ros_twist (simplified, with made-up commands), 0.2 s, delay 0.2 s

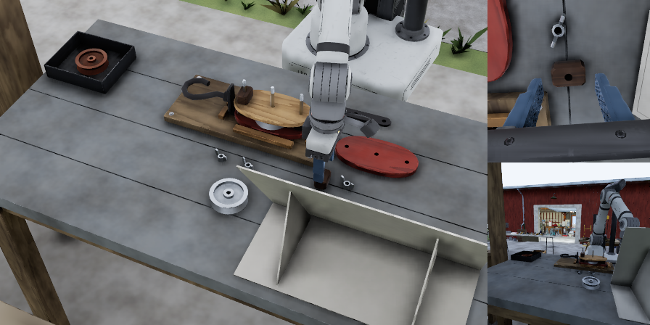R 530 204 873, 0 0 -100, 99 17 0, 54. Base. Camera 1413 615 1932, -56 -39 -73, -53 84 -4

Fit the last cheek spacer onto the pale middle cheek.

twist: {linear: {x: 0.001, y: 0.000, z: -0.057}, angular: {x: 0.00, y: 0.00, z: 0.00}}
gripper: {position: 0.054}
cmd_vel: {linear: {x: 0.000, y: 0.000}, angular: {z: 0.00}}
